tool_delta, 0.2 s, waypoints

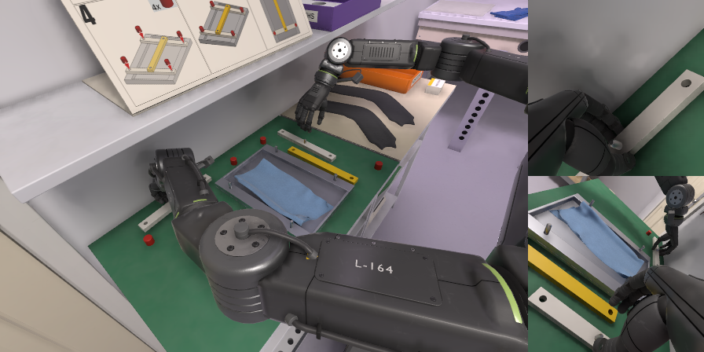R 124 438 671, 0 100 -1, -73 0 -68, 39, tips 12 13 104, 18 64 105, 3 65 105, -11 65 102, -23 66 91. L -254 504 458, 0 100 0, 74 0 -67, 20, tips 13 -22 105, 18 -55 105, 3 -55 105, -11 -54 102, -23 -52 92. Base. Camera 522, -4 69 72, 100 6 0

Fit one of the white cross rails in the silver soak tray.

R501500499499500500501t500500500i500500500m500500500r500500500l500500500 L564526450502500500486t501490498i500506498m500502500r500502500 B500500500
